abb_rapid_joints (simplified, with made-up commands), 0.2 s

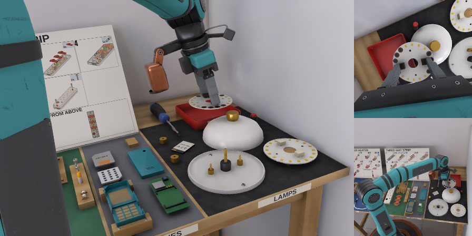R joints -18 -2 109 -13 65 -119, 643 143 93, 19 -15 -97, -62 -79 0, 67. Camera -17 -269 369, 72 57 -39, 60 -80 -7
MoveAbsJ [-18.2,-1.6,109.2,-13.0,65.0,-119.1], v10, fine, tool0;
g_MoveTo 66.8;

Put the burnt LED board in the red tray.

MoveAbsJ [-20.3,4.2,103.6,-13.3,65.3,-114.8], v300, fine, tool0;
g_MoveTo 54.6;
